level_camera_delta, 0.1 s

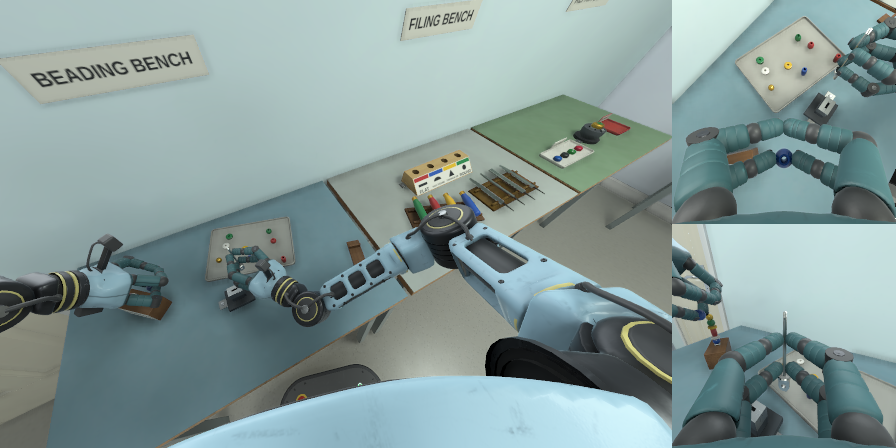R -236 478 257, -86 3 52, 52 0 86, 1, tips 19 -8 131, 19 9 132, -19 9 131, -19 -9 131. L -374 452 203, 25 82 52, 90 0 -43, 0, tips 19 6 108, 19 -7 108, -19 -15 109, -19 15 109. Base. Camera 615, 0 79 61, 100 0 0

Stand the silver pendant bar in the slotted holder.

R476516461502518503499t500503499i500496500m500498499r500502499 L500500500t500499499i500502499m500503499r500496498 B500500500
